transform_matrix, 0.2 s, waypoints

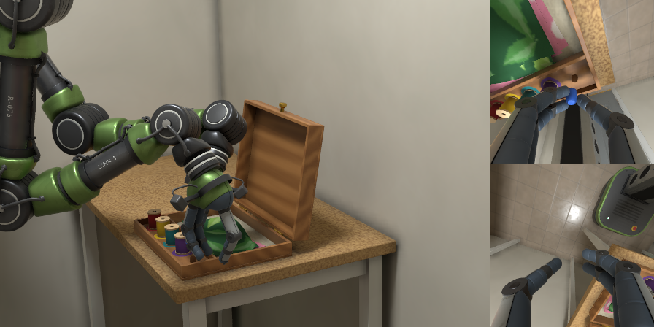R 313 -413 121, 0 0 -100, -42 91 0, 30, tips 0 -24 145, 12 23 146, -12 23 147. L 353 -210 82, -27 16 -95, -52 -86 0, 9, tips 0 14 145, 12 -12 147, -12 -12 146. Base. Camera -206 -1641 674, 42 87 -28, 90 -44 -4
right matrix: -0.906 -0.422 0.003 0.313 -0.422 0.906 -0.001 -0.413 -0.002 -0.002 -1.000 0.121; gripper: 0.030; thumb: 0.000 -0.024 0.145; index: 0.012 0.023 0.146; middle: -0.012 0.023 0.147
left matrix: 0.812 -0.517 -0.271 0.353 -0.492 -0.856 0.159 -0.210 -0.314 0.005 -0.949 0.082; gripper: 0.009; thumb: 0.000 0.014 0.145; index: 0.012 -0.012 0.147; middle: -0.012 -0.012 0.146
base: 0.000 0.000 0.000

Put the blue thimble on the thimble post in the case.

right matrix: -0.906 -0.422 0.003 0.313 -0.422 0.906 -0.002 -0.413 -0.002 -0.003 -1.000 0.122
left matrix: 0.807 -0.524 -0.272 0.354 -0.501 -0.852 0.152 -0.217 -0.311 0.013 -0.950 0.069; gripper: 0.000; thumb: 0.000 0.007 0.143; index: 0.012 -0.006 0.145; middle: -0.012 -0.005 0.144
